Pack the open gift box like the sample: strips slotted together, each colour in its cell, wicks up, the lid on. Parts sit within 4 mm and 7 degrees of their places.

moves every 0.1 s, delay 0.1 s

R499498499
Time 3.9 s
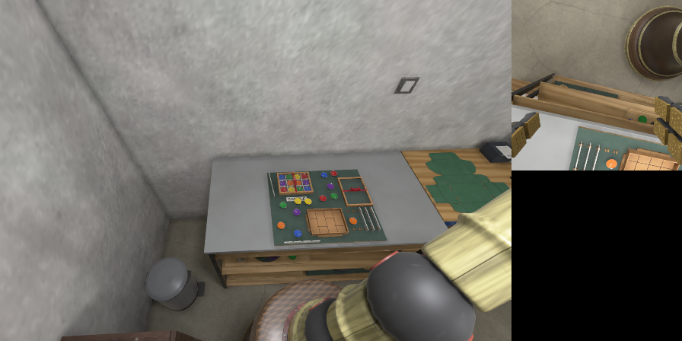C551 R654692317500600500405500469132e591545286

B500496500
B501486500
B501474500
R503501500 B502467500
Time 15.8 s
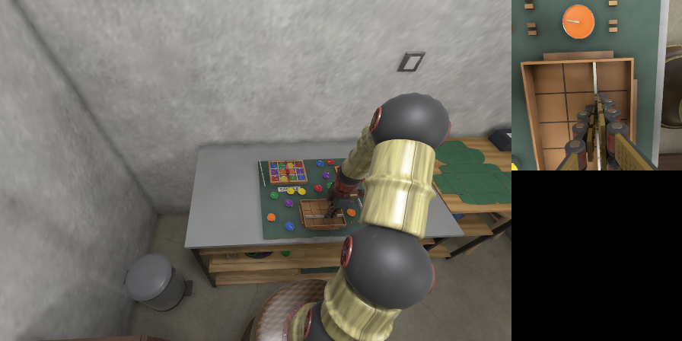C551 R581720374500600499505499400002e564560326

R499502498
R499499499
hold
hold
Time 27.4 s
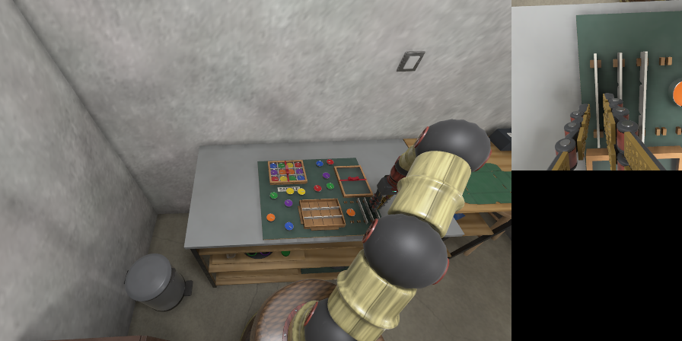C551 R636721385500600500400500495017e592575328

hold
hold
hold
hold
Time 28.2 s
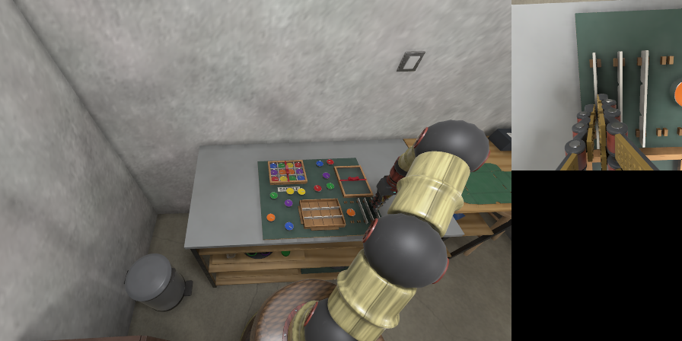C551 R636721385500600500400500496002e592575328

R492472498
R476469498502500500500
R459478495502500501500
R449488495502500500500
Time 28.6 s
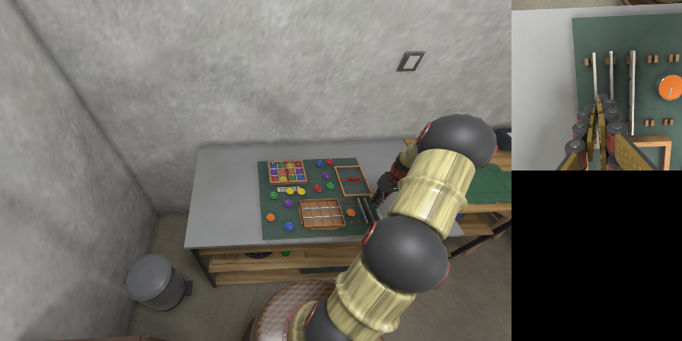C551 R629712384500600502400500496002e585565324

R446495495502500501500
R445499495503500501500
R445499495503500501500
R445499494503500501500
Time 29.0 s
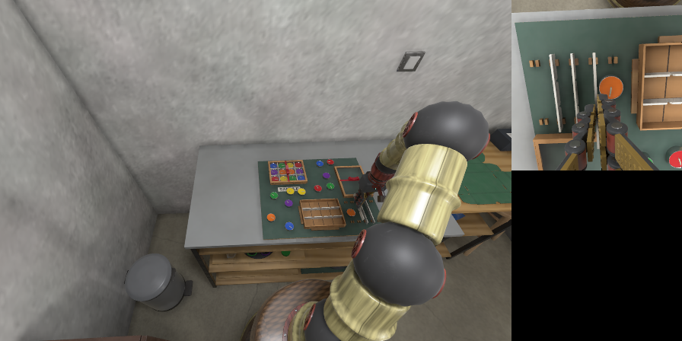C551 R607711383500600506400500496002e573559321

R447500494502500501500
R456502496502500501500
R468504497
R483503498
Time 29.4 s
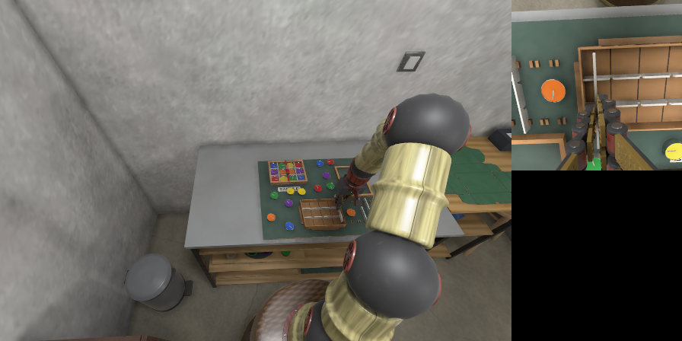C551 R587712382500600509400501496002e565556321

R495500499501500501500
hold
hold
R500503498
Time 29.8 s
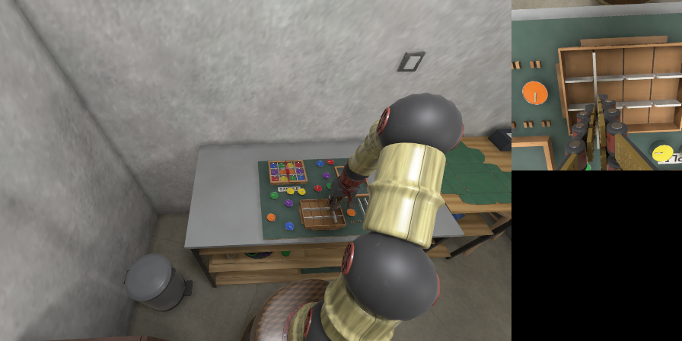C551 R585712381499599510400499496002e564556321

R500508498
R500508497
R500503496
R500501497498500500500
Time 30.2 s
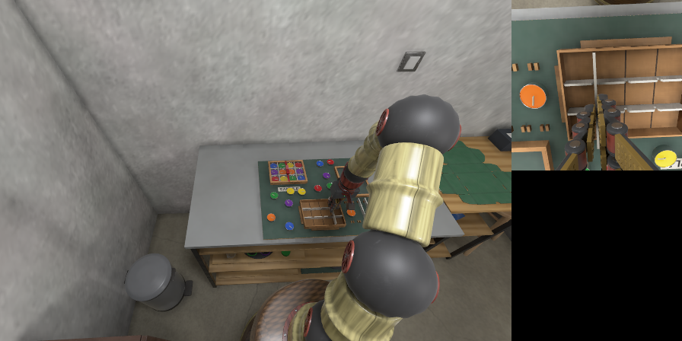C551 R585716381499600510400500496002e565558322

R500502499496500500500
R500503500
R499503499
R499502498
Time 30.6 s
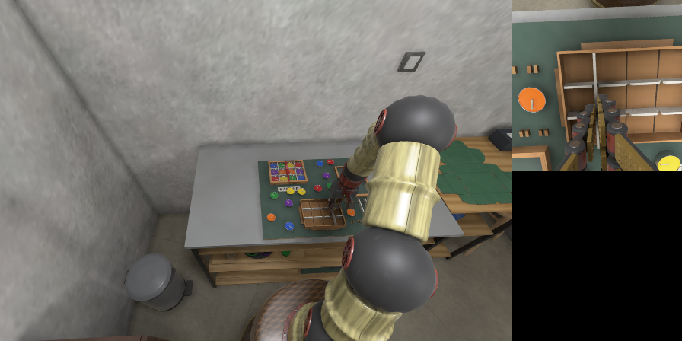C551 R585717381499600506400499496002e565560324

R499504498502500500510
R499504499503500500506
R500503499
R500502498
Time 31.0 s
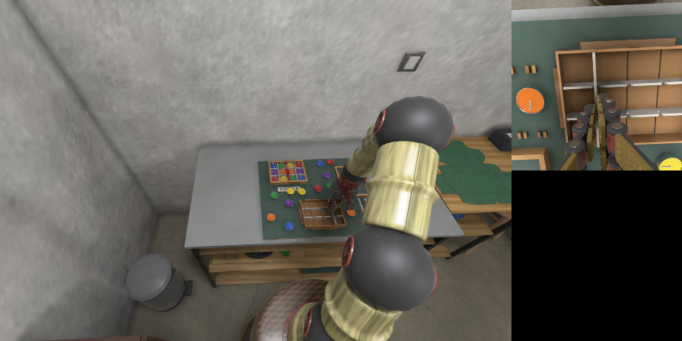C551 R585718381499600507400499496002e566560325

R499499498501500500500
R499498499
hold
hold
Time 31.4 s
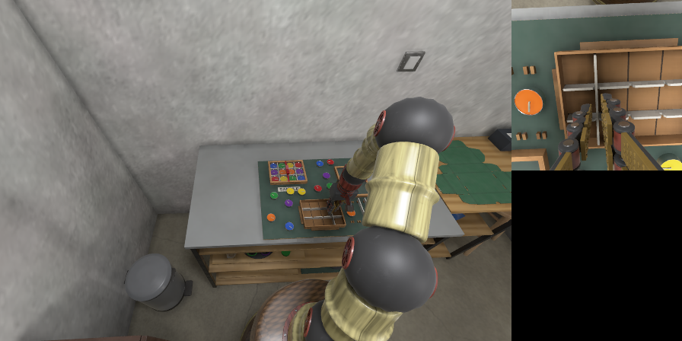C551 R585719381499600508400499496012e566561325

hold
hold
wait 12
R503488499500500500504
R509480500
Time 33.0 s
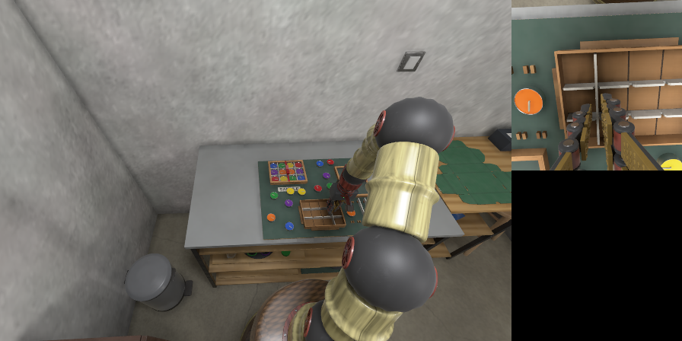C551 R585718381499600508400499496012e566560324

R525482501499500500500
R539492502497500500500
R547498504496500500500
R548499505497500499500
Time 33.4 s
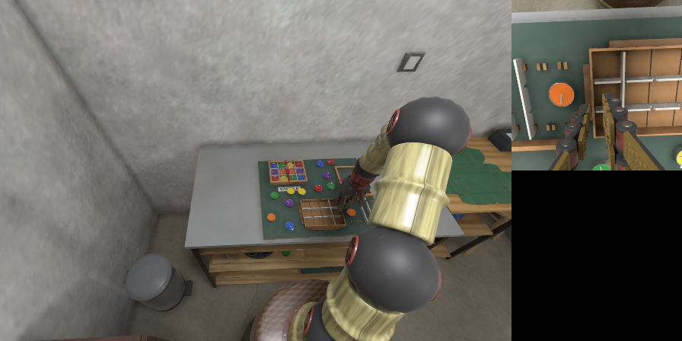C551 R600713383499600505400499495016e573560323

R547500503497500499500
R545500502497500499500
R536502501
R526504502499500499500
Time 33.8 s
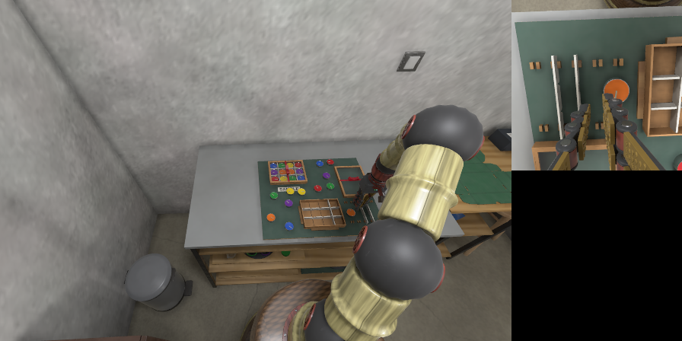C551 R618714384499600501400499495016e582566325

R512503500
hold
hold
hold
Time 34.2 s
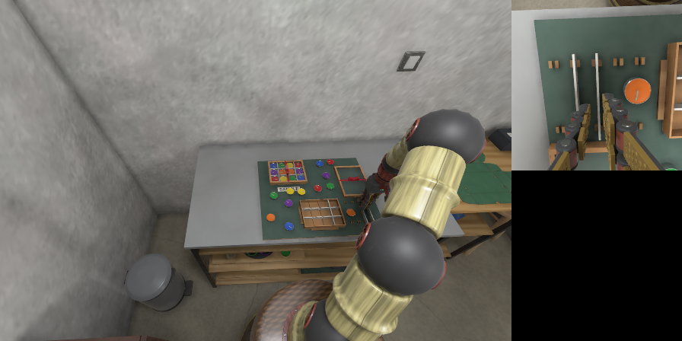C551 R621716384499600500400499495016e584567326

hold
hold
R499507499
R498514499500500500484
R498514499
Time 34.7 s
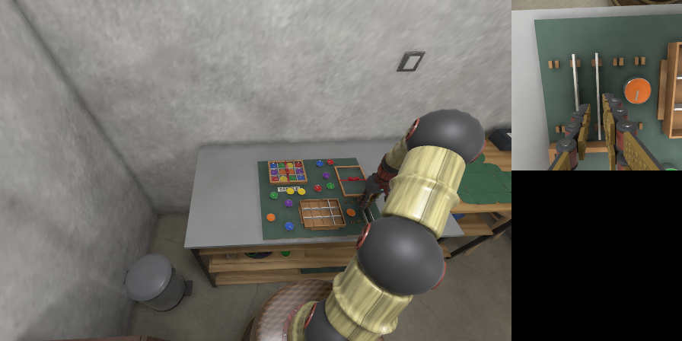C551 R621718384499600500400499495016e585570327

R499506500
R499501499
hold
R499498498
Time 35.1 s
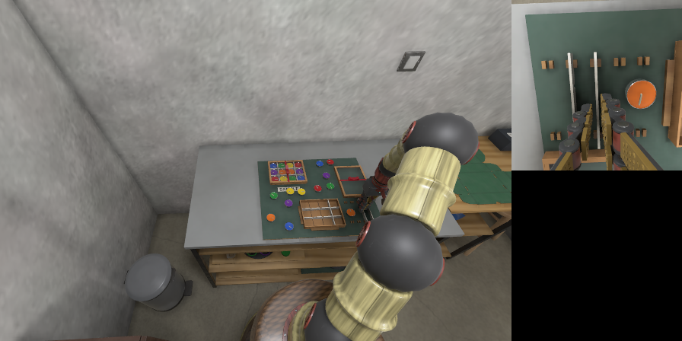C551 R621721384499600500400499495004e585571328

hold
hold
hold
R498486499
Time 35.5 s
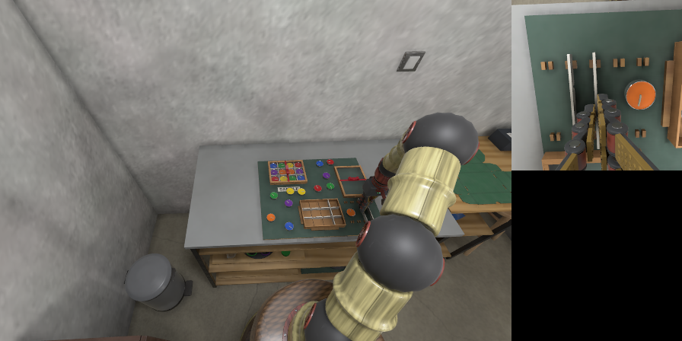C551 R621721384499600500400499495002e585571328

R494474499501500500500
R480470498502500500500
R464477495502500500500
R453487495502500500500
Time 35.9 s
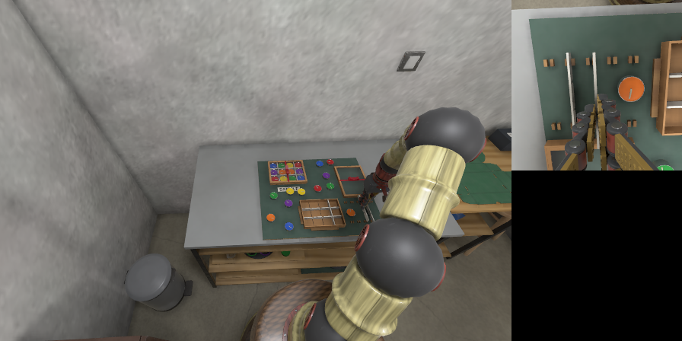C551 R615713384500600502400500496002e578562323

R450494496503500500500
R449499496503500501500
R450499495503500501500
R450499495503500501500
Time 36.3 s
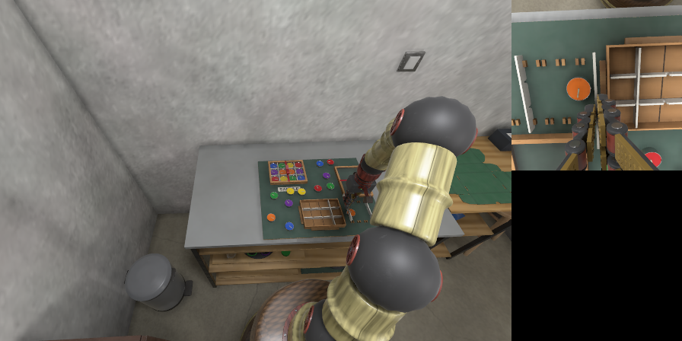C551 R595711382500600506400501496002e567557321

R451500495
R460502496502500501500
R471504497
R485503498
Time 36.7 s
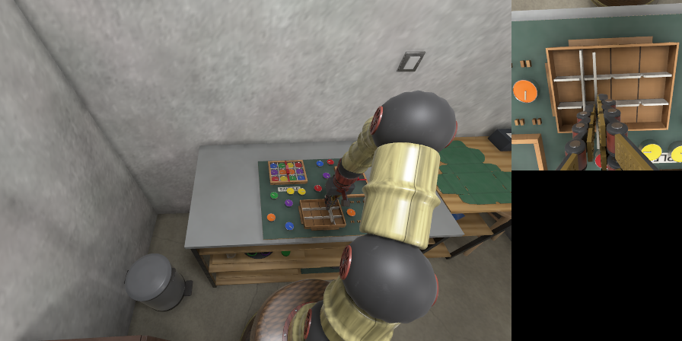C551 R577712381500600509400501496002e559555321

hold
hold
hold
R499503498
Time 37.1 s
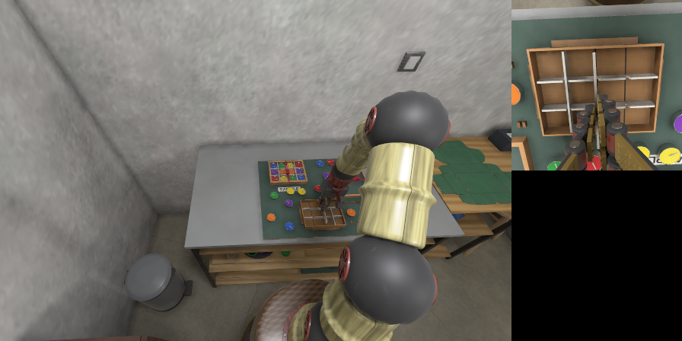C551 R574713381499600509400500496002e559555321

R498508497
R499507496
R500502496
R500501497499500500500
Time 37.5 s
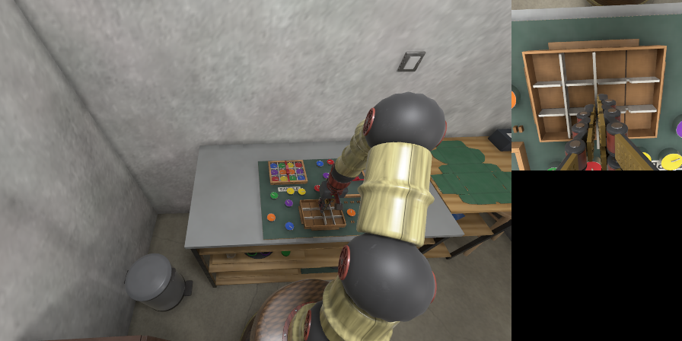C551 R574715380499600509400500496002e559557322

R499503498497500500500
R499504499497500500500
R499504499
R499502499
